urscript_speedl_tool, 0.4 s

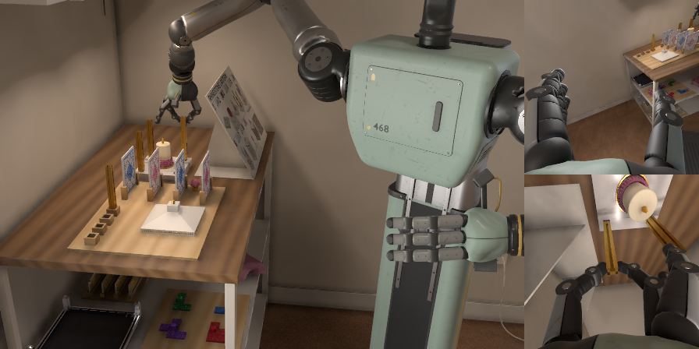R -236 549 1680, -5 94 34, -99 -8 6, 9, tips 0 -14 144, 23 79 144, 0 13 145, -23 81 144. L 225 418 739, -94 17 30, 35 35 87, 126, tips 0 76 145, 23 -74 147, 0 -74 147, -23 -74 147. Base. Camera 1536, 1 40 92, 100 -2 0

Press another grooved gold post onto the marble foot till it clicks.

speedl(in_tool([0.005, -0.001, 0.014, 0.00, 0.00, 0.00]), a=5) # right
rq_move(255) # right
set_thumb([0.000, 0.000, 0.000]) # right
set_index([0.000, 0.000, 0.000]) # right
set_middle([0.000, 0.000, 0.000]) # right
set_ring([0.000, 0.000, 0.000]) # right
speedl(in_tool([0.000, 0.000, 0.000, 0.00, 0.00, 0.00]), a=5) # left
rq_move(0) # left
set_thumb([0.000, 0.000, 0.000]) # left
set_index([0.000, 0.000, 0.000]) # left
set_middle([0.000, 0.000, 0.000]) # left
set_ring([0.000, 0.000, 0.000]) # left
set_base([0.000, 0.000, 0.000])
